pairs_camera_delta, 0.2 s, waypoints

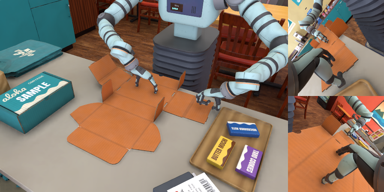R 9 -39 983, 7 74 67, 88 26 -39, 81, tips 13 -8 103, 18 89 104, 3 90 105. L 253 45 880, -8 77 63, 88 36 -32, 26, tips 13 -13 91, 13 -65 92, 5 -37 62. Base. Camera 1373, 1 -80 -60

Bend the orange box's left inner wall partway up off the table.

R: position x=+0 y=+8 z=+7 rotation rx=+1.7 ry=-0.9 rz=+1.2 thumb thumb_x=+0 thumb_y=+2 thumb_z=+0 index index_x=+0 index_y=+0 index_z=+0 middle middle_x=-3 middle_y=-1 middle_z=+1 | L: position x=-1 y=+8 z=+3 rotation rx=+0.1 ry=-0.1 rz=+0.2 grip=+1 thumb thumb_x=+0 thumb_y=+0 thumb_z=+0 index index_x=+0 index_y=+0 index_z=+0 middle middle_x=+0 middle_y=+0 middle_z=+0
